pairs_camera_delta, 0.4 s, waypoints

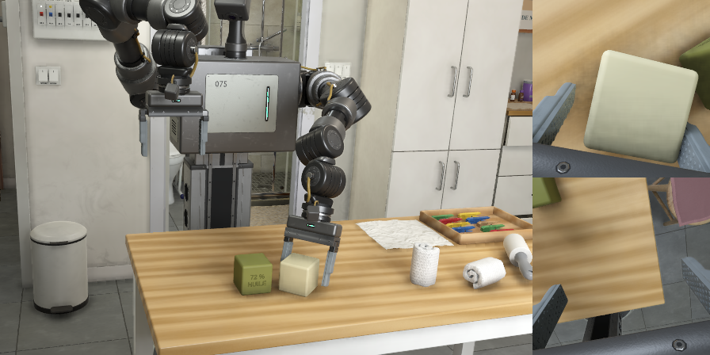R -194 -59 1296, -5 96 26, -95 4 -31, 110. L 82 208 1313, -20 98 -5, -90 -16 40, 84. Camera 1403, 5 -96 -26

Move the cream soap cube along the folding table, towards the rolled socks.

R: position x=+0 y=+0 z=+0 | L: position x=+0 y=+3 z=+1 rotation rx=+0.1 ry=+0.0 rz=-0.1 grip=-28
